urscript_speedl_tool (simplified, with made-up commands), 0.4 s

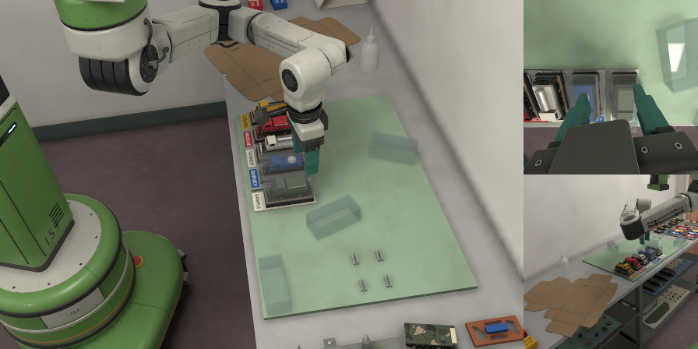R 31 831 865, -1 100 1, 29 1 -96, 62. Base. Camera 935, -6 71 70, 100 8 0

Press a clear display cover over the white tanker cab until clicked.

speedl(in_tool([0.030, 0.237, 0.030, 0.00, 0.00, -0.32]), a=5)
rq_move(87)
set_base([0.000, 0.000, 0.000])
